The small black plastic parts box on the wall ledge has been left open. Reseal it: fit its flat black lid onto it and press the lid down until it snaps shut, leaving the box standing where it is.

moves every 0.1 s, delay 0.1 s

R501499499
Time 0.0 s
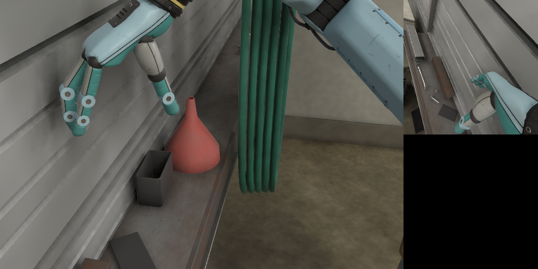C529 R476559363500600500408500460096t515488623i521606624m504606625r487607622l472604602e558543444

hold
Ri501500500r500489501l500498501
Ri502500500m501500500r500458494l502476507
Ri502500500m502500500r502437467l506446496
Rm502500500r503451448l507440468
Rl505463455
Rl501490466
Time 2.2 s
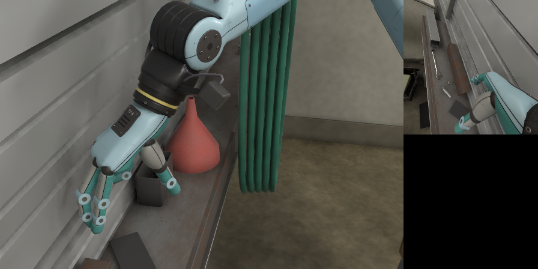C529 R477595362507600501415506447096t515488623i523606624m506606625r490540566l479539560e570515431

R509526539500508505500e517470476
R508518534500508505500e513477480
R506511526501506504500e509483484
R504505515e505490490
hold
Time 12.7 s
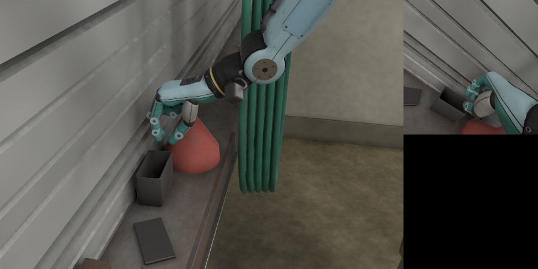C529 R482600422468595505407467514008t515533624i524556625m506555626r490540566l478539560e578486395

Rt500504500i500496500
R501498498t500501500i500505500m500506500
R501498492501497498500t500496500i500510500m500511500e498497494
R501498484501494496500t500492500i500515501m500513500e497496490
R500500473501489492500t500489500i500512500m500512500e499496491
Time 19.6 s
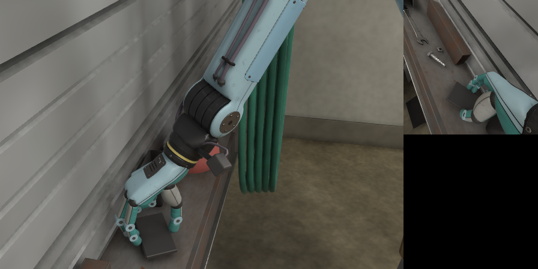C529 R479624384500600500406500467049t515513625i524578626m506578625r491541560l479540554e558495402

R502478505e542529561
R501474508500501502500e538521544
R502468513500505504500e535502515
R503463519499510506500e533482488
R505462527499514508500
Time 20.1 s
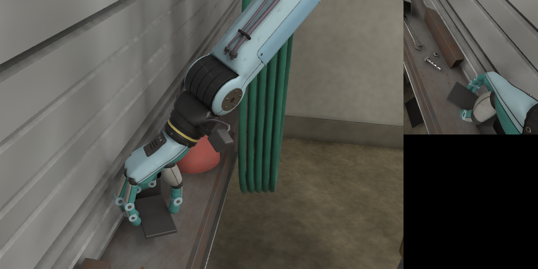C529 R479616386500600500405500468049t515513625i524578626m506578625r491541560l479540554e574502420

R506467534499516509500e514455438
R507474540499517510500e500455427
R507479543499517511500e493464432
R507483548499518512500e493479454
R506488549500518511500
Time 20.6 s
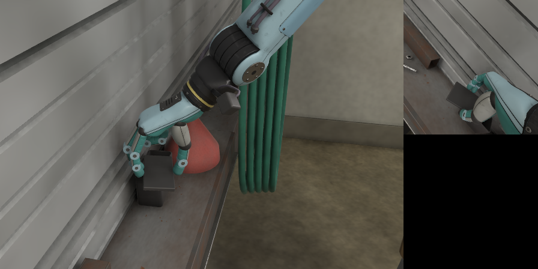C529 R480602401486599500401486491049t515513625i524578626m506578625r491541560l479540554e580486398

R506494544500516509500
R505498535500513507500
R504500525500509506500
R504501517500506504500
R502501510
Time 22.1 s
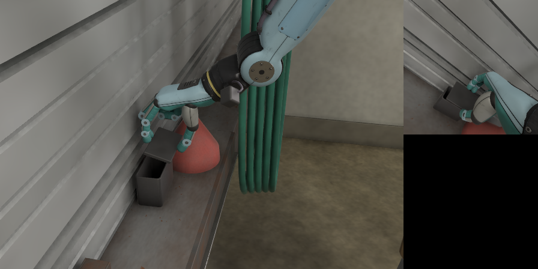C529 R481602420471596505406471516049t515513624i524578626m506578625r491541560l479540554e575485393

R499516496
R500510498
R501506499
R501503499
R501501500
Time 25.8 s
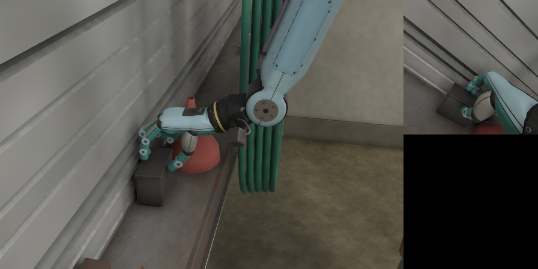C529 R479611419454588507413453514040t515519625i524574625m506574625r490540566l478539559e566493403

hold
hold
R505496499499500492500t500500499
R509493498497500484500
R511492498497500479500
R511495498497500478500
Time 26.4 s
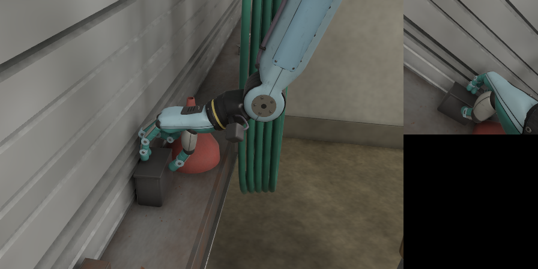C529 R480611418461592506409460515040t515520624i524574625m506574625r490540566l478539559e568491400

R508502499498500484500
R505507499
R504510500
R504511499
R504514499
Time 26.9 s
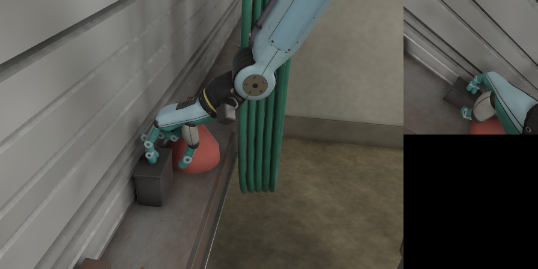C529 R483611418479598503403479515040t515519624i524575625m506575625r490540566l478539559e570488396

R504516499
Ri500498500
hold
Rm499498502
Ri500496500m499497502
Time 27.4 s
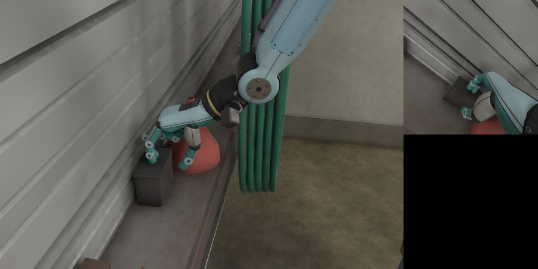C529 R483612418476597504404476515042t515519624i524576625m507576624r490540566l478539559e570488396

Ri500496501
hold
R503516499i500496501m499497503
R503518499i500495501
R504520499m499497502
R504522499i500496500
Rm500497502
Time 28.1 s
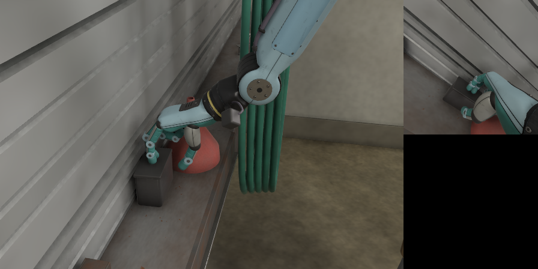C529 R483611418475597504404475515041t515519624i524575626m506575625r490540566l478539559e569488396

hold
R504522499i500495500
Rm499496503
hold
Ri500494500
R504521499
R502515500
R501507500i500494499
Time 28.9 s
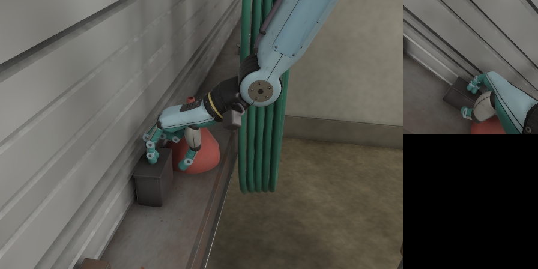C529 R483611418474596505405474515041t515519624i524575626m506575625r490540566l478539559e569488396

R500500500m500495502
R499495500498501495500
R497495500500500504500i500501500e502501503
R494498500501500513500i500504500e496506510
R493502501503500518500m500501499e490511518
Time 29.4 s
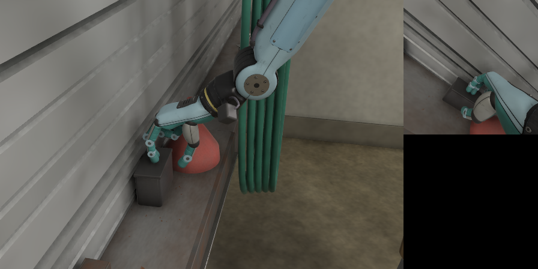C529 R483610418477597504404477515036t515519624i524570625m506571627r490540566l478539559e571487395

R493505502503501518500m500503498
R495504502503501515500m500503499
R497502501502500510500m500502499
R499499500501500506500
Rm500501500
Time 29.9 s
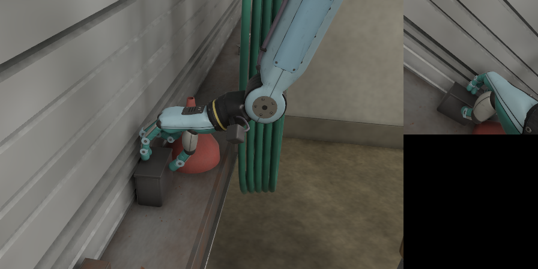C529 R479611419456589507412455514039t515519624i524574625m506574626r490540566l478539559e567492403

hold
hold
R501498499
R500497499
R499496499
R499496500
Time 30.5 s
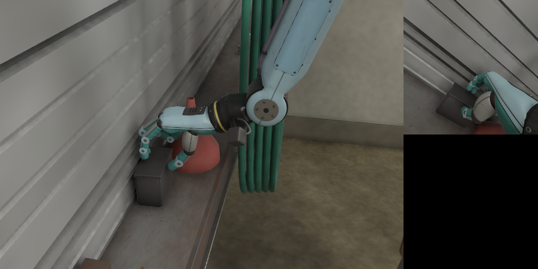C529 R479611419454588508413453514040t515519624i524574625m506574625r490540566l478539559e566493403

R499496500
hold
hold
hold
R502499499t500498501i500503501m500502500
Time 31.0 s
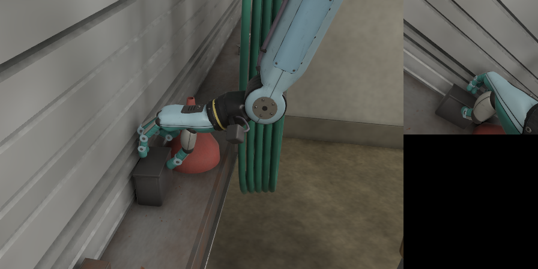C529 R478610419454588507413453514040t515519624i524574625m506574625r490540566l478539559e567492403

R505497499t500494501i500506501m500506500
R509484498t500492500i500509500m500509500
R515468496t500490500i500510500m500510500
R523456494t500489500i500511500m500511500
R531453493t500489500i500511500m500511500
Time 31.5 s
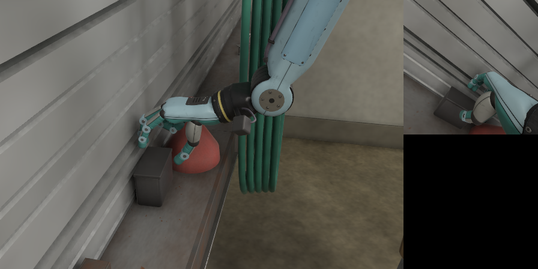C529 R480606418453588507413453514057t515511624i524583625m506583626r490540566l478539559e570489399

R535459492t500489500i500511500m500511500
R535467492t500489500i500508500m500511500
R529478493t500489499i500509500m500511500
R521486495t501492499i500508499m500509500
Rt501495499i500506499
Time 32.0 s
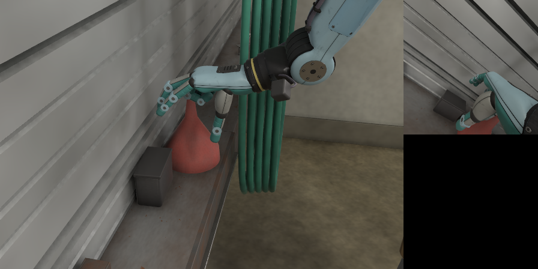C529 R495589415453588508413453514096t515491624i524602625m506603626r490540566l478539559e584478378

R505497499
hold
hold
hold
hold
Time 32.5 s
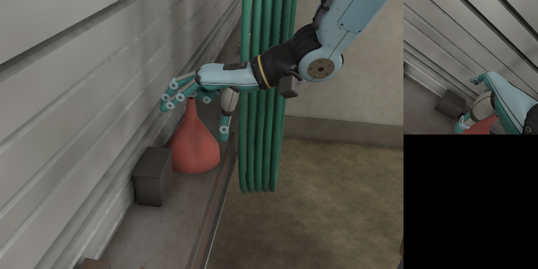C529 R496588415454588508413453514096t515488623i524605625m506607626r490540566l478539559e586478375

hold
hold
hold
hold
hold
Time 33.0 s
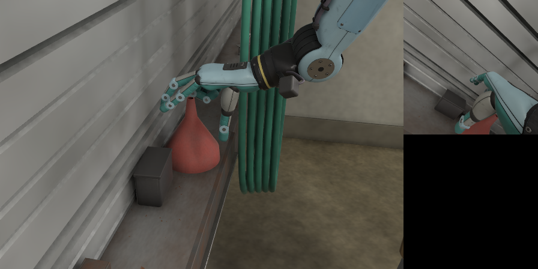C529 R496588415454588508413453514096t515488623i524605625m506607626r490540566l478539559e586478375

done
